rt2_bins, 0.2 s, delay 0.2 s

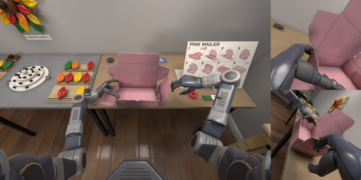R 500 -235 915, 18 32 -93, 26 90 36, 42, tips 15 19 124, 23 75 125, 6 75 125, -10 40 66, -22 39 60. L 569 107 852, 4 -95 -30, -99 1 -17, 96, tips 53 25 112, 23 -110 122, 4 -105 125, -10 -37 59, -22 -37 54. Base. Head 0 52. Camera 108 -1 1432, 61 0 -79, 0 -100 0

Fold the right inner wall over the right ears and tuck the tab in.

0 129 140 131 127 125 135 145 128 128 128 128 128 128 128 128 128 128 128 128 128 128 128 128 128 128 128 128 128 0 128 128 128 128 128 128 128 128 128 128 128 128 128 128 128 128 128 128 128 128
